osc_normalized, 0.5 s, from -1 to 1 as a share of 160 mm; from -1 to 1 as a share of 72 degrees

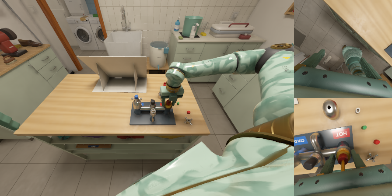R 391 -305 92, 1 1 -100, -39 -92 -1, 50. L 413 303 281, 0 0 -100, 0 -100 0, 110. Base. Head -27 48. Camera 130 -36 538, 59 -30 -75, -45 -89 0

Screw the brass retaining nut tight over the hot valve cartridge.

[-0.001, -0.002, 0.002, -0.005, 0.002, 0.102, 0.82, 0.000, 0.000, 0.000, 0.000, 0.000, 0.000, -1.00, 0.000, 0.000, 0.000, 0.000, 0.000]
